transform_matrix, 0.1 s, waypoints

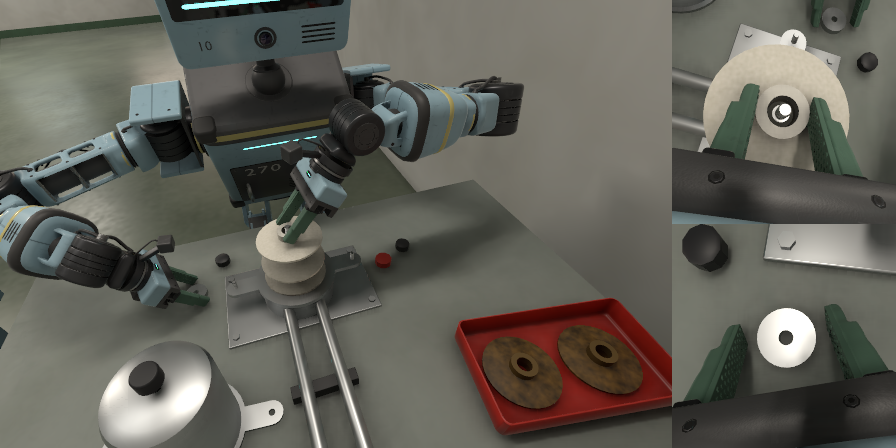R 392 -242 18, -20 54 -82, 93 35 0, 62. L 452 -35 180, 6 -64 -76, -100 -10 0, 39. Base. Camera 908 -59 571, -73 18 -65, 28 96 -5
right matrix: -0.291 0.935 -0.203 0.392 0.764 0.355 0.539 -0.242 0.576 0.002 -0.818 0.018; gripper: 0.062
left matrix: 0.074 -0.995 0.064 0.452 -0.761 -0.098 -0.641 -0.035 0.645 -0.002 -0.765 0.180; gripper: 0.039
base: 0.000 0.000 0.000

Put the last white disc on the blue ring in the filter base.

right matrix: -0.291 0.935 -0.203 0.392 0.764 0.355 0.539 -0.243 0.576 0.002 -0.817 0.018
left matrix: 0.067 -0.996 0.060 0.452 -0.761 -0.090 -0.642 -0.035 0.645 -0.003 -0.764 0.166; gripper: 0.001
